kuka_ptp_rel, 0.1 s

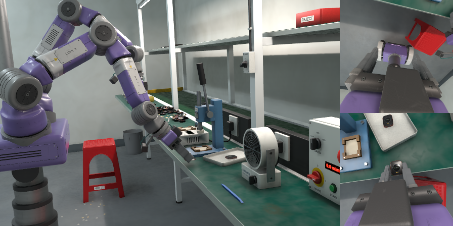R joints -32 67 -47 112 -25 -30 42, 562 -169 34, 64 0 -77, 1 -100 0, 33. L joints -33 35 -17 107 -13 46 29, 427 47 184, 0 0 -100, 0 -100 0, 94. Torso joints 194. Camera 225 -1368 397, 23 96 -16, 97 -24 -6

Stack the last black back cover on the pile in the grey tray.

R: PTP_REL {A1 0.06, A2 -0.01, A3 0.01, A4 -0.02, A5 -0.05, A6 -0.01, A7 0.01}
R: GRIP(31.4)
L: PTP_REL {A1 -0.04, A2 0.04, A3 0.00, A4 -0.05, A5 0.00, A6 0.03, A7 0.04}
